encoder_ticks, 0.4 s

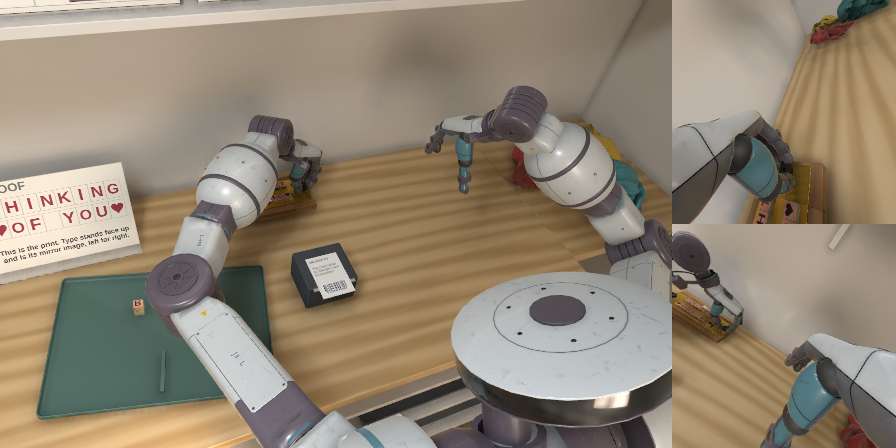R joints 107 55 -40 117 -116 101 -135, 720 -282 245, 0 0 -100, 100 0 0, 119, tips 21 -14 152, 30 130 154, 6 130 155. L joints 119 22 -78 65 90 -59 -18, 952 -24 48, 1 -1 -100, -54 84 -1, 16, tips 22 -40 153, 34 -75 155, 9 -77 155. Torso joints 276. Base. Camera -13 418 1018, 60 -35 -72, -39 -91 12
3267,2677,1589,3376,726,3201,517,119,21,-14,152,30,130,154,6,130,155,3401,2294,1165,2786,3075,1373,1846,16,22,-40,153,34,-75,155,9,-77,155,276,0,0,2048

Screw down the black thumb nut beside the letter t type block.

3265,2677,1589,3375,726,3199,516,119,21,-14,152,30,130,154,6,130,155,3400,2176,1241,2521,3247,1154,1321,1,22,-42,152,34,-73,154,9,-76,154,277,0,0,2048
